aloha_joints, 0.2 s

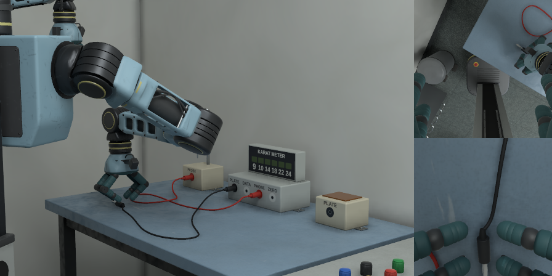R joints 51 37 -73 112 59 -96 -74, 382 -116 13, -4 -5 -100, -80 59 0, 23, tips 19 -20 109, 19 19 109, -19 19 109, -19 -20 109. L joints 122 27 -92 98 -60 99 -17, 403 59 349, 0 0 -100, 1 -100 0, 112, tips 19 66 131, 19 -66 131, -19 -66 131, -19 66 131. Torso joints 746. Base. Camera -1164 -966 435, 92 36 -14, 37 -93 0
[2.136, 0.478, -1.605, 1.711, -1.040, 1.719, -0.296, 1.00, 0.019, 0.066, 0.131, 0.019, -0.066, 0.131, -0.019, -0.066, 0.131, -0.019, 0.066, 0.131, 0.887, 0.652, -1.281, 1.955, 1.038, -1.681, -1.297, 0.20, 0.019, -0.020, 0.109, 0.019, 0.019, 0.109, -0.019, 0.019, 0.109, -0.019, -0.020, 0.109, 0.746, 0.000, 0.000, 0.000]

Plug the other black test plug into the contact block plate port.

[2.136, 0.478, -1.605, 1.712, -1.040, 1.719, -0.296, 1.00, 0.019, 0.066, 0.131, 0.019, -0.066, 0.131, -0.019, -0.066, 0.131, -0.019, 0.066, 0.131, 0.871, 0.649, -1.311, 1.923, 1.008, -1.638, -1.369, 0.20, 0.019, -0.020, 0.109, 0.019, 0.019, 0.109, -0.019, 0.020, 0.109, -0.019, -0.020, 0.109, 0.746, 0.000, 0.000, 0.000]
